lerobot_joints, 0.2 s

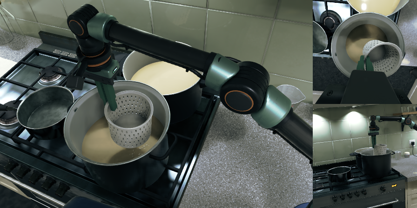R joints -41 50 35 95 87, 415 366 261, 1 0 -100, -72 -70 -1, 5. Camera -47 375 751, 64 -17 -75, -35 -93 -8
{"j1.pos": -41.4, "j2.pos": 50.0, "j3.pos": 34.9, "j4.pos": 94.7, "j5.pos": 87.2, "grip.pos": 6}

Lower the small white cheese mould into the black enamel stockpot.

{"j1.pos": -41.6, "j2.pos": 53.6, "j3.pos": 36.4, "j4.pos": 91.6, "j5.pos": 88.4, "grip.pos": 7}
